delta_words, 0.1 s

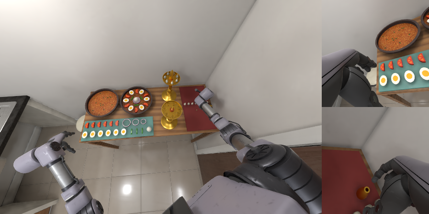R 391 843 494, 1 100 1, 72 -2 70, 34, tips 14 13 124, 24 80 125, 5 44 74, -11 40 66, -27 37 59. L -538 681 82, 7 100 -4, 47 -7 -88, 96, tips 15 12 123, 26 -105 124, 5 -106 125, -16 -106 122, -40 -102 103. Base. Camera 1744, 0 90 43, 100 0 0

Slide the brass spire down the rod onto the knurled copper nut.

R right 28 down 11 away 2 cw 3t500500500i500500500m500500500r500500500l500500499 L right 0t500500500 B500500500
